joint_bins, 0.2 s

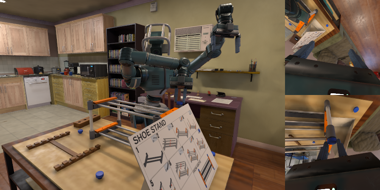R joints 115 23 -106 100 -100 95 -68, 518 -129 248, 44 -37 -82, 63 78 -1, 27. L joints 123 13 -77 46 -81 107 -160, 557 100 495, 29 -18 -94, 35 93 -7, 110. Torso joints 383. Base. Camera 1161 -599 436, -90 38 -20, 39 92 0

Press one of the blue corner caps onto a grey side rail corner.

122 128 124 129 123 124 131 0 128 126 128 125 128 128 126 255 128 128 128 128
